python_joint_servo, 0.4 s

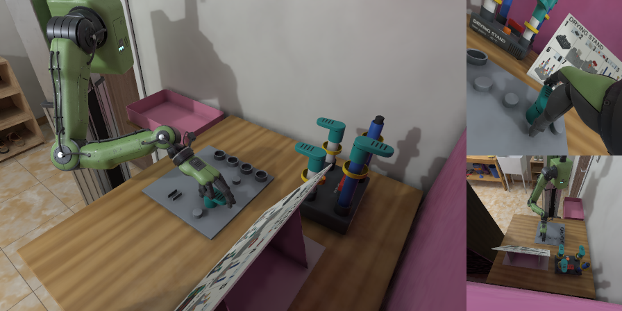R joints -1 36 111 -65 45, 516 -390 43, 27 -15 -95, 83 -47 31, 96, tips 15 -12 123, 24 105 125, 6 105 125, -10 40 66. Torso joints 674. Base. Camera 644 -977 662, -10 78 -61, 99 14 0
arm.servo_j([-0.021, 0.625, 1.943, -1.134, 0.793])
arm.gripper.move(0.096)
arm.move_thumb(0.015, -0.012, 0.123)
arm.move_index(0.024, 0.105, 0.125)
arm.move_middle(0.006, 0.105, 0.125)
arm.move_ring(-0.010, 0.040, 0.066)
torso.move(0.674)
base.move(0.000, 0.000, 0.000)

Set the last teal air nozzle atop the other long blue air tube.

arm.servo_j([-0.021, 0.625, 1.944, -1.135, 0.793])
arm.gripper.move(0.084)
arm.move_thumb(0.015, -0.003, 0.124)
arm.move_index(0.024, 0.097, 0.125)
arm.move_middle(0.006, 0.096, 0.125)
